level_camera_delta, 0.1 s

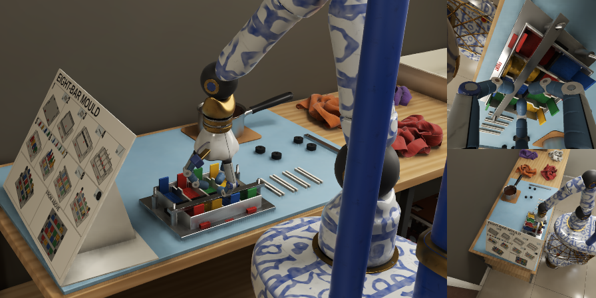R 5 628 1179, 0 100 10, -58 -8 81, 25, tips 0 -21 132, 17 11 132, -17 11 132. Base. Camera 701, 2 41 91, 100 -4 0

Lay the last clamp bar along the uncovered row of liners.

R501498500500500500503t500498500i503501500m497501500 B500500500
